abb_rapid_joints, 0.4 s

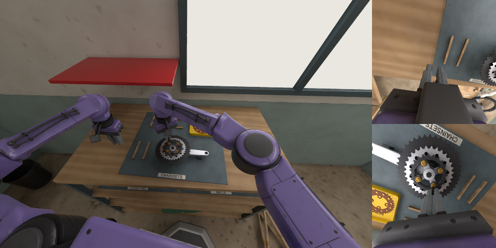R joints 99 -23 80 45 -42 -105 59, 481 190 112, 0 0 -100, -66 75 0, 4. L joints 95 92 91 120 -47 -118 75, 398 407 123, 0 0 -100, 13 -99 0, 16. Torso joints 729. Base. Head 13 46. Camera 129 18 597, 68 15 -72, 22 -98 0
T_ROB_R: MoveAbsJ [99.2,-22.9,80.5,45.2,-41.8,-104.9,58.7], vmax, fine, tool0;
T_ROB_R: g_MoveTo 4.2;
T_ROB_L: MoveAbsJ [95.3,91.7,91.1,119.7,-47.3,-117.8,75.4], vmax, fine, tool0;
T_ROB_L: g_MoveTo 15.7;
Set_torso [729.4];
Set_base [0.0,0.0,0.0];
Set_head [12.6,45.8];

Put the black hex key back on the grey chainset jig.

T_ROB_R: MoveAbsJ [99.3,-15.6,83.7,54.6,-43.9,-106.6,50.7], vmax, fine, tool0;
T_ROB_R: g_MoveTo 0.0;
T_ROB_L: MoveAbsJ [95.3,91.6,91.2,119.7,-47.2,-118.0,75.6], vmax, fine, tool0;
Set_head [12.5,45.9];
